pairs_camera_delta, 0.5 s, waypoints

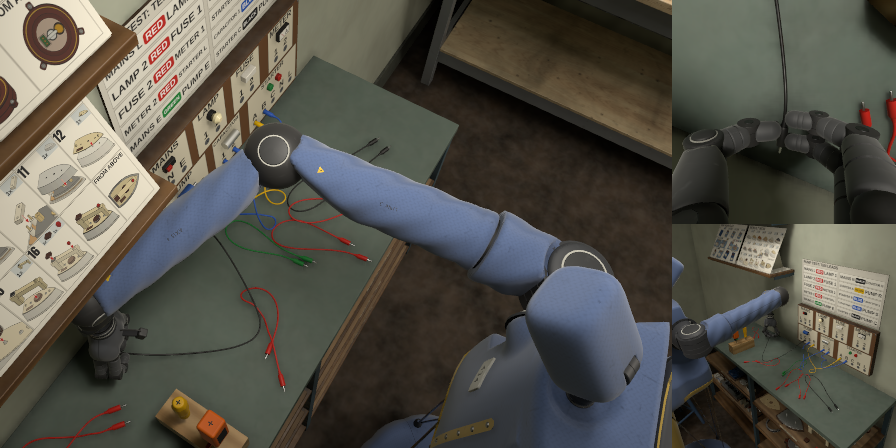R -489 294 1467, -8 48 87, -6 87 -49, 3, tips 0 -15 158, 15 10 159, -15 12 160. Base. Camera 1489, 7 -48 -87

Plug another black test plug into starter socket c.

position x=+23 y=-17 z=-4 rotation rx=-1.8 ry=-2.0 rz=+2.3 grip=-3 thumb thumb_x=+0 thumb_y=+10 thumb_z=-5 index index_x=+0 index_y=-8 index_z=-4 middle middle_x=+0 middle_y=-9 middle_z=-4 | base forward=+0 left=+0 turn_left=-0.1
